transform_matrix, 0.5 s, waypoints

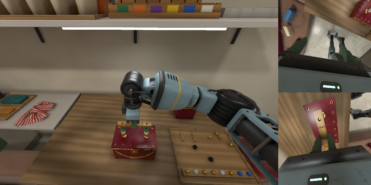R 460 -27 1001, 0 0 -100, -99 15 0, 19. L 289 301 1205, 0 0 -100, 0 -100 0, 110. Base. Head -7 37. Camera 153 -11 1408, 79 -10 -60, -12 -99 0
right matrix: -0.148 -0.989 0.001 0.460 -0.989 0.148 -0.003 -0.027 0.003 -0.002 -1.000 1.001; gripper: 0.019
left matrix: 1.000 -0.001 0.000 0.289 -0.001 -1.000 -0.001 0.301 0.000 0.001 -1.000 1.205; gripper: 0.110
base: 0.000 0.000 0.000
head: -0.121 0.650

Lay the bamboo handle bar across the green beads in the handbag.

right matrix: -0.148 -0.989 0.000 0.461 -0.989 0.148 -0.002 -0.026 0.002 0.000 -1.000 0.991; gripper: 0.000
head: -0.122 0.650
